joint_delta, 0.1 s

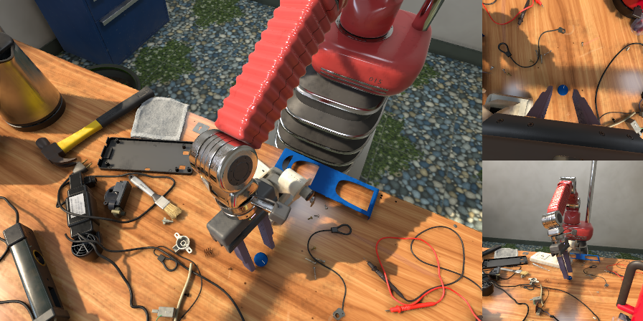R joints 7 62 57 23 59 -93, 787 4 35, 11 33 -94, 96 -27 1, 52. Camera 950 38 647, -48 -24 -84, -46 89 1

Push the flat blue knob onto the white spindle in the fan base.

R455515453359527620492
